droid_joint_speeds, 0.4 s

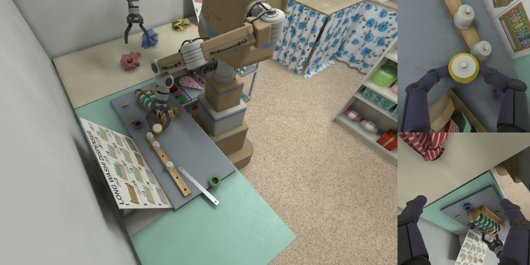R joints 102 67 -107 102 -64 11 -23, 404 -372 1009, 17 30 -94, -86 50 0, 120, tips 0 -69 147, 0 68 147. L joints 79 -7 -124 57 -69 -23 -34, 496 177 858, 40 35 -85, 90 -32 29, 42, tips 0 30 146, 0 -29 146. Torso joints 589. Base. Camera 604 857 1675, -27 -54 -80, -90 44 0

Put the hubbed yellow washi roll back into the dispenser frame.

[0.00, 0.00, 0.00, 0.00, 0.00, 0.00, 0.00, 0.04, 0.000, 0.000, 0.000, 0.000, 0.000, 0.000, 0.36, 0.64, 0.57, 1.04, -0.07, -0.06, 0.44, 0.79, 0.000, 0.000, 0.000, 0.000, 0.000, 0.000, -0.001, 0.000, 0.000, 0.000]
